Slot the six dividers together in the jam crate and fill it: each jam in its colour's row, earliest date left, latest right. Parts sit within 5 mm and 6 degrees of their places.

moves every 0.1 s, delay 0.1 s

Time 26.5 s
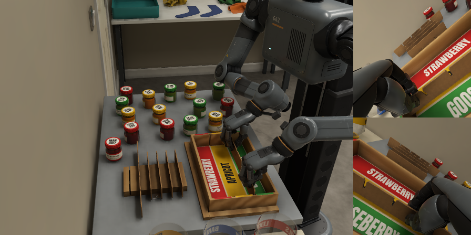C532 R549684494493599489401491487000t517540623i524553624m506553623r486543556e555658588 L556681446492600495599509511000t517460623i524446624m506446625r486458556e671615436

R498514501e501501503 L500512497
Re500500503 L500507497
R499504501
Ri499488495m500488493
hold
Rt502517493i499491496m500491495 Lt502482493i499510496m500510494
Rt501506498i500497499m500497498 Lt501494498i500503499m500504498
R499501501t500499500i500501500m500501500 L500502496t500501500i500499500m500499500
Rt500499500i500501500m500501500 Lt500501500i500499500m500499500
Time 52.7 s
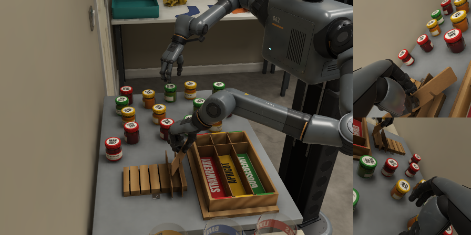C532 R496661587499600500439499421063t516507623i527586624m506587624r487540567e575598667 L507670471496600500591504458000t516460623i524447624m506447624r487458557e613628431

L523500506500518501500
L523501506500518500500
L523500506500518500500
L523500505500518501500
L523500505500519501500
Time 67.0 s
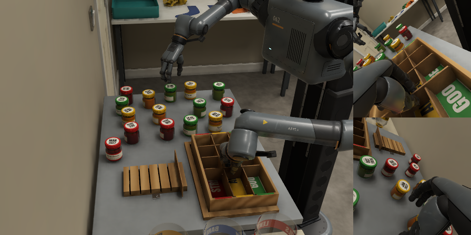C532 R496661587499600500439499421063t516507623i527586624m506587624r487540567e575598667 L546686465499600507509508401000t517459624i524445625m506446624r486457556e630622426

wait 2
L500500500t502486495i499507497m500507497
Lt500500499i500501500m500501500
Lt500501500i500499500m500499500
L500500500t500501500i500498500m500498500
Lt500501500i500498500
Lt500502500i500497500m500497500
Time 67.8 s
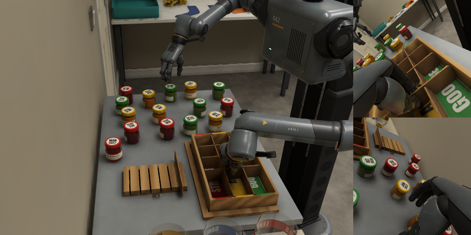C532 R496661587499600500439499421063t516507623i527586624m506587624r487540567e575598667 L546687465499600507509507401002t517461624i524443625m506444625r486457556e630622426

Lt500509500i501494500m500493500r500501504
L500498500t500508500i500496500m500494500r500502506
L500491500t500505500m500497500r500502507
L500484500500499500500r500501506
L500483500500496500500r500500504
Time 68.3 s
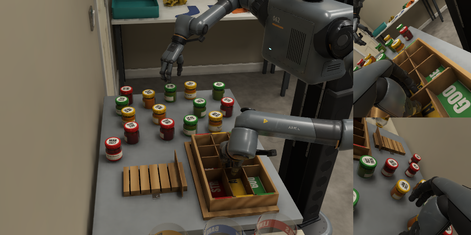C532 R496661587499600500439499421063t516507623i527586624m506587624r487540567e575598667 L546684465499600507509508401015t517469624i525438625m506438625r487460563e630622426

L499486500500492500500
L497488500500487499500r500500501
L495490500499484499500t500499500r500500501e509489496
L492492500499483500500
L490494501500482500500
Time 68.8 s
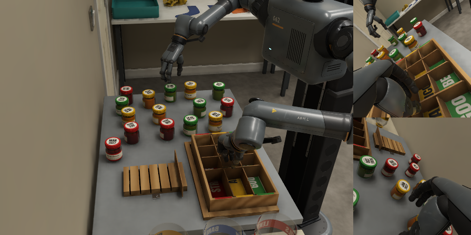C532 R496661587499600500439499421063t516507623i527586624m506587624r487540567e575598667 L544677465498600506530506405014t517469624i525438625m506438625r487460566e634617424

L488495501500482499500
L485496501499483499500
L482498501499483499500
L480499501499482499500
L478500502499482500500
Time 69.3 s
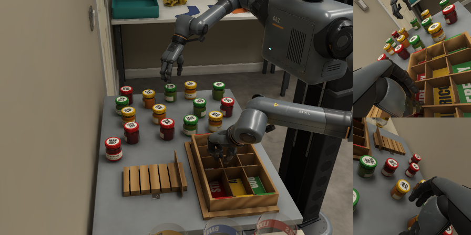C532 R496661587499600500439499421063t516507623i527586624m506587624r487540567e575598667 L536675466499600504561504421014t517468624i525438625m506438625r487460567e635616424

L478501502500482500500
L479501501500482500500
L481502502499483500500
L481502502499483500500
L481501502499482499500
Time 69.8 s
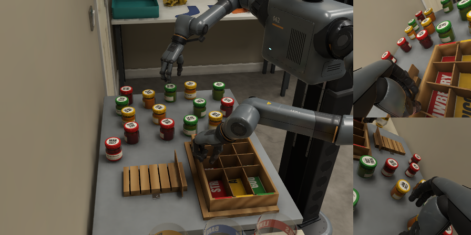C532 R496661587499600500439499421063t516507623i527586624m506587624r487540567e575598667 L524676467498600503583503445014t517468624i525438625m506438625r487460567e630621426

L481501502499482499500
L481501501499482500500
L481502501499482500500
L481502501499482500500
L481501501499482499500
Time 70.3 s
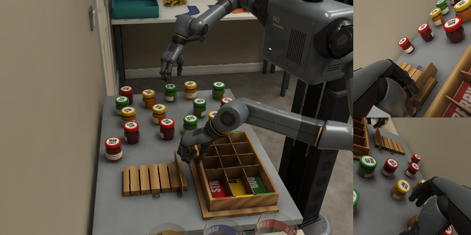C532 R496661587499600500439499421063t516507623i527586624m506587624r487540567e575598667 L514676467498600501596502473014t517468624i525438625m506438625r487460567e624630431

L481501502500483499500
L482502502499484500500
L484502501499485500500
L488501501499488500500
L492500501499492500500
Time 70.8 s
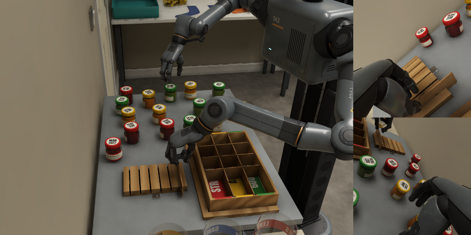C532 R496661587499600500439499421063t516507623i527586624m506587624r487540567e575598667 L504677468499600500600501507014t517468624i525438625m506438625r487460567e614638438

L496500500500496500500
hold
L500500500
hold
L500501500
L501506500
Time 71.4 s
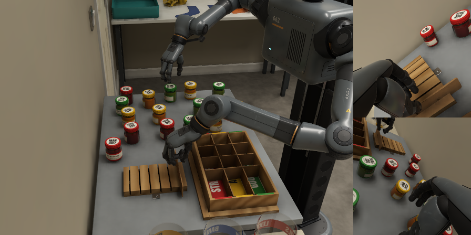C532 R496661587499600500439499421063t516507623i527586624m506587624r487540567e575598667 L502677468499600499599501513014t517468624i525438625m506438625r487460567e611639440

L501512501500501500500
L501515501
L500515500
L500513500
L500511500t500496500i500504500m500503500
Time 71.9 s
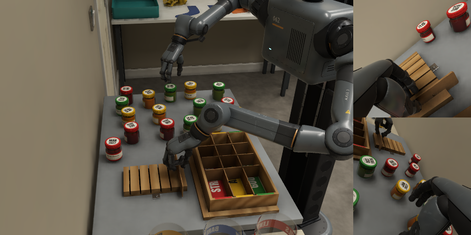C532 R496661587499600500439499421063t516507623i527586624m506587624r487540567e575598667 L502683468500600499599501512014t517468624i525438625m506438625r487460567e612641442

L500508500t500494500i499506500m500506500
L501504500t500494500i499506500
L501502500t500494500i499506500m500506500
Lt500494500i499506500m500506500
L500500500t501494498i500504499m500503499
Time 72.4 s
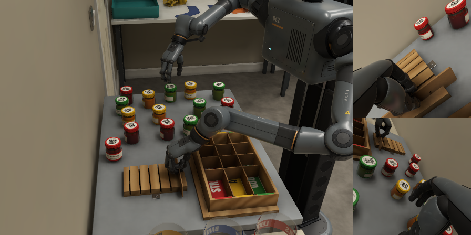C532 R496661587499600500439499421063t516507623i527586624m506587624r487540567e575598667 L502687468499600499599501512001t517462624i524444625m506445625r487460567e613642443

Lt502484493i499508496m500506496r500500498
Lt504474488i499512494m500510493r500500497
Lt504473487i499513493m500512493
L500498500i499515493r500500497
L500490500i499515494r500500497
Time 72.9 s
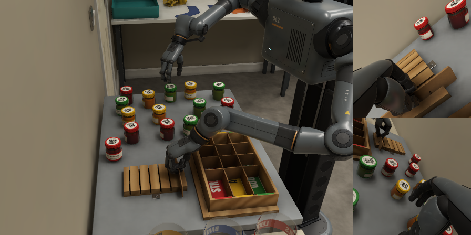C532 R496661587499600500439499421063t516507623i527586624m506587624r487540567e575598667 L502687468500600499599501512000t517459623i524445625m506446624r487460564e613642443

L501480500
L504471499r500500497e498489490
L507466497500501499500
L510472495500507500500
L512482495500513501500i499515493r500499498
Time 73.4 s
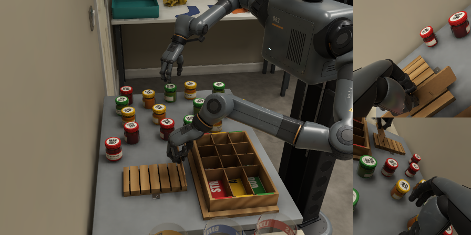C532 R496661587499600500439499421063t516507623i527586624m506587624r487540567e575598667 L504674467500600499600501510000t517459623i524445625m506446624r487459559e613638439

L514490494500516501500
L514494493500518501500
L515496493501519501500t504475489r500499498
L517498493501518501500
L518499493500518501500
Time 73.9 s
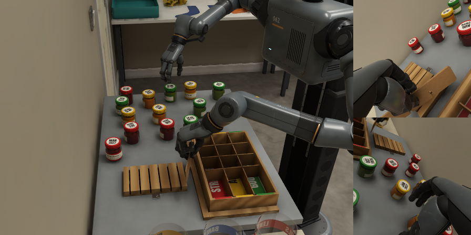C532 R496661587499600500439499421063t516507623i527586624m506587624r487540567e575598667 L511669464498600500598502481000t517459623i524445625m506446624r487458557e621630431

L518500493500518501500
L518500492501518501500
L519500492501518500500
L519500492500519500500
L518500493500519501500
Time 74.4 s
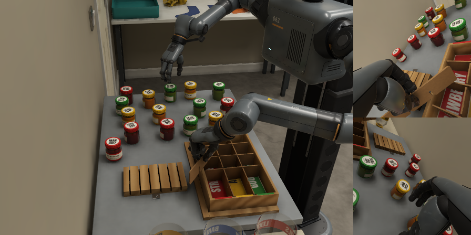C532 R496661587499600500439499421063t516507623i527586624m506587624r487540567e575598667 L523669460496600501584504445000t517459623i524446625m506446624r486458556e630620426

L518500492500518501500
L519501492500518501500
L519500492500519501500
L518500493501519500500
L518500492501518500500
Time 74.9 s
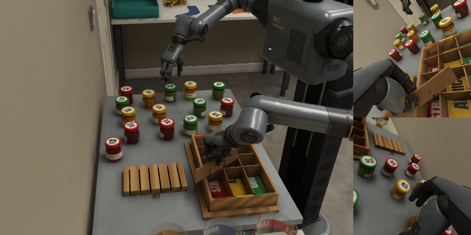C532 R496661587499600500439499421063t516507623i527586624m506587624r487540567e575598667 L533669456495600503559506420000t517459623i524446625m506446624r486458556e635615424

L518500492500518501500
L519501492500519501500
L518500493500519501500
L517500493500517500500
L516500493500516500500
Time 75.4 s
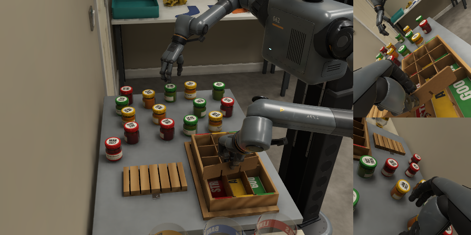C532 R496661587499600500439499421063t516507623i527586624m506587624r487540567e575598667 L543669452494600505528507404000t517459623i524446625m506446624r486458556e636614423

L512500494500513500500
L508500496500508500500
L504500499500504500500
hold
hold
